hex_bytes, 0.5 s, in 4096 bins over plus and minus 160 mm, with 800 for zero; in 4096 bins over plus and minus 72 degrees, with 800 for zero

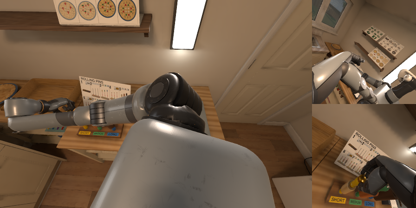R -519 560 356, 0 100 0, 34 0 94, 25, tips 16 26 123, 26 69 125, 6 66 124, -14 43 56. L -206 0 -314, 55 24 80, 82 1 -57, 96, tips 17 13 122, 29 -106 123, 6 -107 125, -18 -107 121. Base. Head -71 54. Camera 835, 0 81 59, 100 0 0

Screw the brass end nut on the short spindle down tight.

7F78068078017FB212A7780C7E180080080F8008008258077FF7E586E800800800800800800000800800800800800800800800800800800800800800800800800
